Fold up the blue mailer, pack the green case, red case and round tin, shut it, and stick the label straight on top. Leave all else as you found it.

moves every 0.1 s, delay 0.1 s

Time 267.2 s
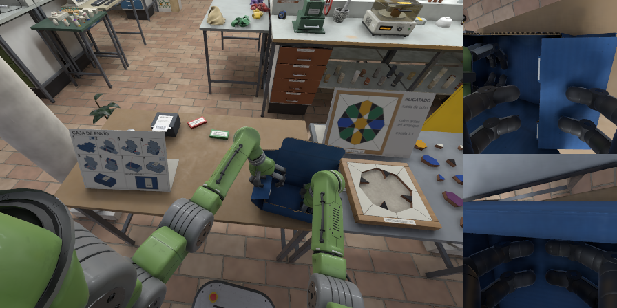C552 R581698339507598520474521406011t518487631i518514630m482514630r482487630e557638252 L539673349550586486418552525048t518535632i518471630m482471630r482529630e473618289

Ri500499500m500515508 L472511508494500481500t500495499
L480519506494500483500
L490523503495500485500
L506519499498500491500
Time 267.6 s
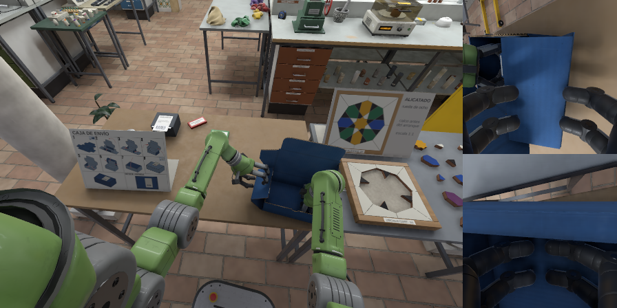C552 R581698339507598520474521406010t518487631i518513630m482513630r482487630e558638252 L531679351570569479434573520044t518530631i518470631m482471630r482530630e467623292

L520512494500500498500
L524502493502500507500
Rm500515509 L522496493504500513500
L520494494505500517500
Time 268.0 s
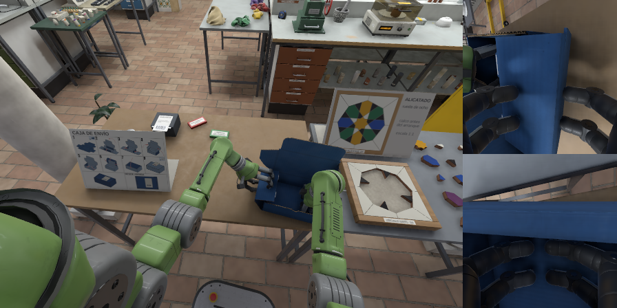C552 R581698339507598520474521406010t518487631i518513630m482514630r482487630e557638251 L539682349565574481430568521044t518530631i518470631m482471630r482530630e470623291

Ri500500501 L518497495505500518500
Rm500514509 L514499497505499517500
L510500497505499515500
Ri500501500 L505501498503500510500
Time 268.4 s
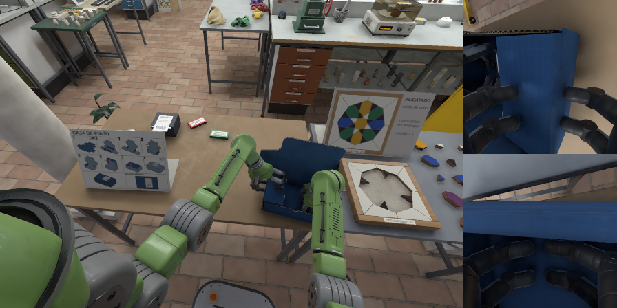C552 R581698339507598520474521406010t518487631i518513631m482513630r482487630e557638252 L544682347545588487415547525044t518531631i518470631m482471630r482530630e477620289

hold
Li500503500m500503500r500497500
Lt500497499i500506498m500506498r500494498
Lt500498500i500504499m500504499r500496499
